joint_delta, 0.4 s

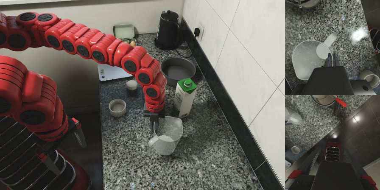R joints 27 38 -32 5 23 -39 47, 592 60 374, 0 0 -100, 0 -100 0, 80. L joints 62 29 -25 -1 7 -26 -74, 666 374 151, 12 -13 -98, -87 -50 -5, 5. Torso joints 871. Camera 879 -21 891, -37 54 -75, 81 58 1

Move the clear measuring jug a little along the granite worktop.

R501500500500500500500500 L481491507513493479336498
